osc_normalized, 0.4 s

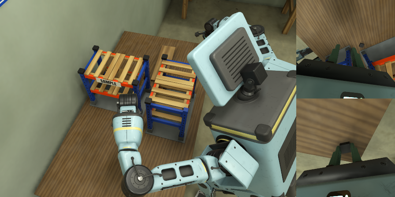R 552 -583 16, 0 0 -100, 75 -66 0, 28. L 476 301 233, 0 1 -100, 94 -35 0, 35. Base. Camera 71 638 1198, 38 -43 -82, -79 -61 -4

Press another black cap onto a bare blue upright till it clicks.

[0.002, 0.000, 0.188, 0.000, 0.000, 0.000, 1.00, 0.000, 0.000, 0.000, 0.000, 0.000, 0.000, 0.37, 0.000, 0.000, 0.000]
